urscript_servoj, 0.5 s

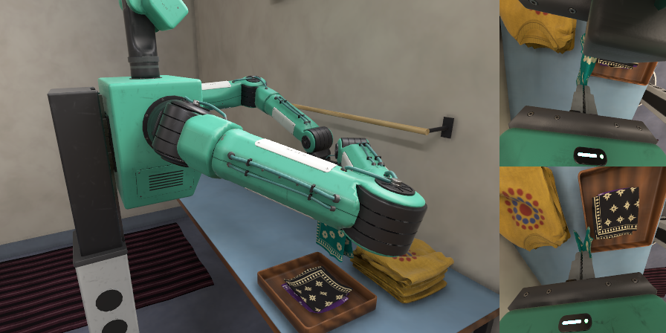R joints 65 60 -74 118 77 -83 -34, 508 -269 197, 6 12 -99, -100 0 -6, 2. L joints 94 -3 -108 87 92 -65 0, 511 -170 198, 6 -12 -99, -100 0 -6, 2. Torso joints 736. Base. Camera -109 -902 637, 43 85 -31, 89 -46 -3
servoj([1.1291, 1.0472, -1.2904, 2.0558, 1.3432, -1.4438, -0.5955]) # right
rq_move(250) # right
servoj([1.6484, -0.0559, -1.8903, 1.5240, 1.6020, -1.1321, -0.0031]) # left
rq_move(250) # left
set_torso([0.736])
set_base([0.000, 0.000, 0.0000])

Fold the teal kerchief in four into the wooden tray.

servoj([1.0978, 1.1662, -1.2794, 1.9683, 1.3708, -1.3640, -0.7868]) # right
rq_move(255) # right
servoj([1.5932, -0.2401, -1.8818, 1.2599, 1.6111, -1.1466, -0.0736]) # left
rq_move(255) # left
set_torso([0.737])
set_base([0.000, 0.000, -0.0002])
